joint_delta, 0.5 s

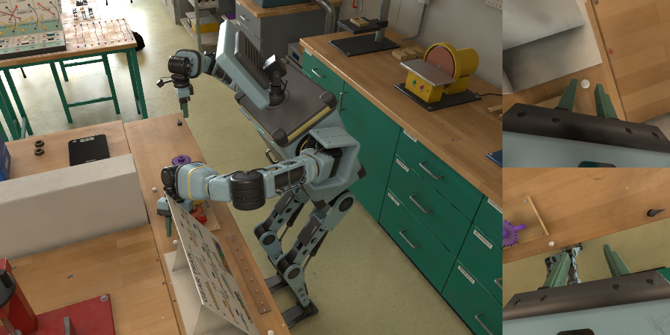R joints 126 83 -72 128 -72 110 -122, 342 -382 202, 1 0 -100, -15 -99 0, 60. L joints 128 18 -111 89 -97 85 -56, 572 132 49, 22 30 -93, 81 -59 0, 32. Torso joints 401. Base. Camera 777 1168 1131, -34 -71 -62, -90 44 -1

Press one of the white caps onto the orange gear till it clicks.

L470497485496472476515500
